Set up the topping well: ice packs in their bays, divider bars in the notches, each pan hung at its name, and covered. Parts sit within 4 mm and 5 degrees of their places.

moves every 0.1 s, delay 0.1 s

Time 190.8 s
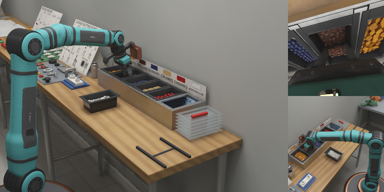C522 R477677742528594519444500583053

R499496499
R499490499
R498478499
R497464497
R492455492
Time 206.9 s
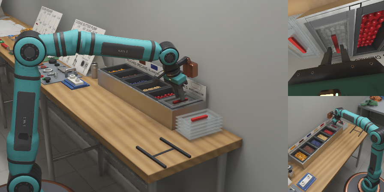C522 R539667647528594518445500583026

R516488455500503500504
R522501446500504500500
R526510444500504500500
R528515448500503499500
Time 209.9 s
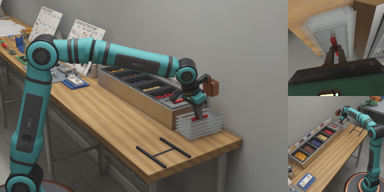C522 R557678617530594516451500587013

R485459512
R475457525
R466464537500498500500
R461478548
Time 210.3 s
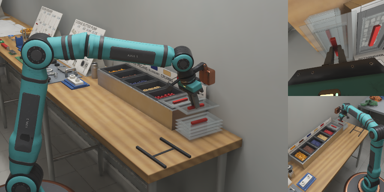C522 R551666622529594516450500587013

R459488554501497500500
R460497558501497500500
R461501560501497500500
R462504561501497500500
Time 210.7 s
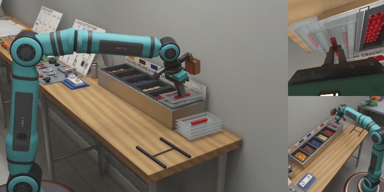C522 R538662641529594517447500585013

R463506560
R466507558501498500500
R470507554501498500500
R479506544
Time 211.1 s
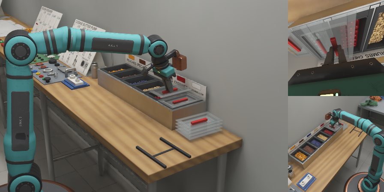C522 R525665663529594518445500584013

R487505531
R494503517
hold
hold
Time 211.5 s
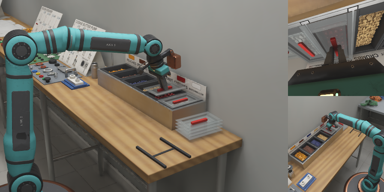C522 R522667672528594519445500583013

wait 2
R501501501499500500500
R502504502
R502509502
R501513501
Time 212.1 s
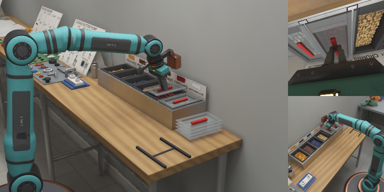C522 R523668672528594519445500583013

R500513500
R499510500
hold
hold
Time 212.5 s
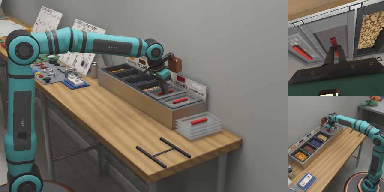C522 R523672673528594518445500583013

hold
hold
R499499499500499500513
hold
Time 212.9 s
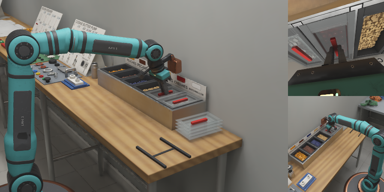C522 R523673673528594519444500583023

hold
hold
R499495500
R499490500
R500480496
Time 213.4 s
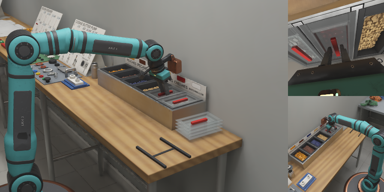C522 R523673672528594519444500583026

R501470490500501500500
R506466478
R513470464500502499500
R521480452500502500504
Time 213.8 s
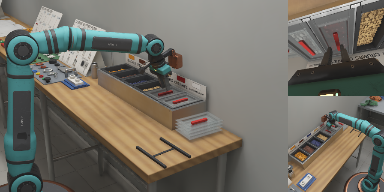C522 R525663668528594518445500583026

R525490446500502500500
R528498444500502500500
R530504444
R530507444500502499500
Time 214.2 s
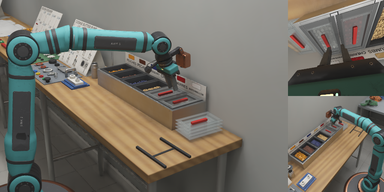C522 R532660653528594518446500584030

R531509444500502499500
R532512445500503499500
R532514446
R531519451499502500500
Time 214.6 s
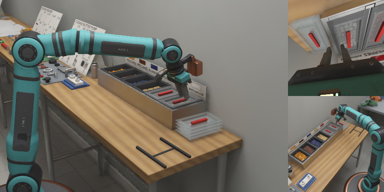C522 R543663634529594518448500586030

R529524458499502500500
R523524469
R515521482
R508514492
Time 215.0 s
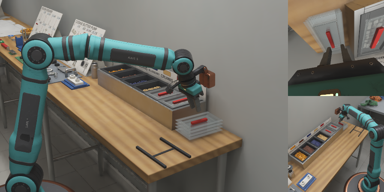C522 R554672618529594517450500587030

R503507497
R500502499
hold
hold
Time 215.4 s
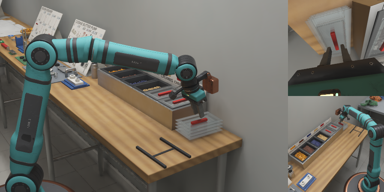C522 R556675617529594517450500587030

hold
R499501500
R500505500
R500512500
R500516500
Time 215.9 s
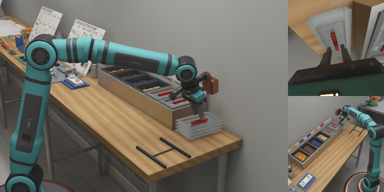C522 R556677617530594517450500587030

R499516500
R499512500
R499507500
hold
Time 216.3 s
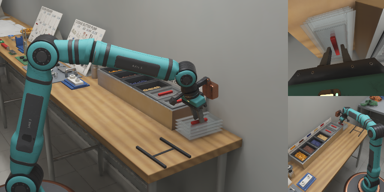C522 R556682617530594517450500587030

hold
hold
R499499499500500500477
hold
hold
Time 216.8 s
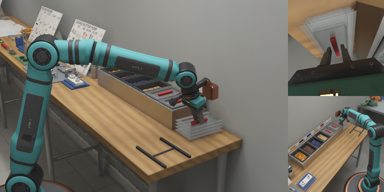C522 R556683617530594517450500587013

hold
R499495500
R499489500
R496476501
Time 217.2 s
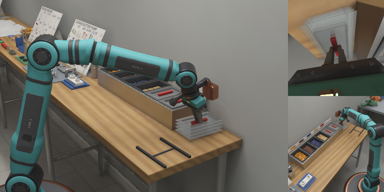C522 R557682617529594517450500587013

R492461503
R484451510
R475451519500499500500
R467461532
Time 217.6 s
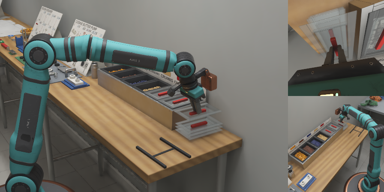C522 R552668620530594517450500587013

R463476544
R462488553500499500500
R462495557501498500500
R462497557
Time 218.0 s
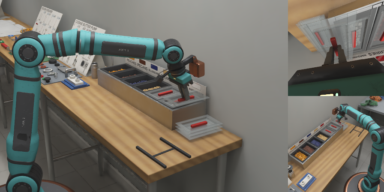C522 R542662634529594516449501586013

R462497557501498500500
R462498558501498500500
R462498558500498500500
R462498558500498500500
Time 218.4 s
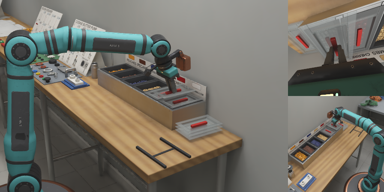C522 R529662654529594517448500585013

R462498558501498500500
R463498558501498500500
R463500559501498500500
R466503558
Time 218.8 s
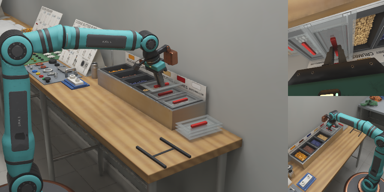C522 R517662674529594518446501584013

R469505555
R476508546501499500500
R485510533
R493509519
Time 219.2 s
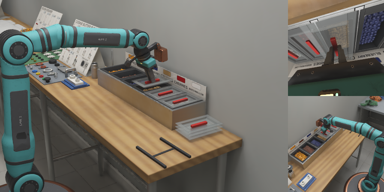C522 R507665692529594518445501583013

hold
hold
hold
hold
R501501501
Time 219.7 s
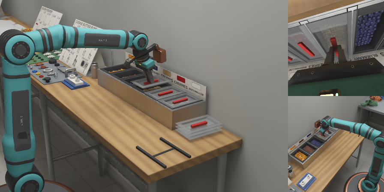C522 R507667695529594519445500583013

R502504502
R502510502500500501500
R501513501
R500513500
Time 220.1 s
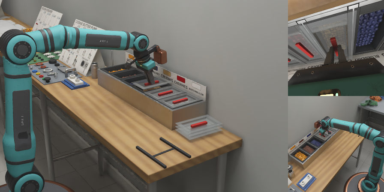C522 R507669696528594519445500583013

R499509499
R499505499
hold
hold
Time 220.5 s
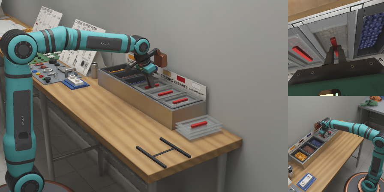C522 R508673696528594519444500583013

R499499500
hold
hold
R498499500500500500513
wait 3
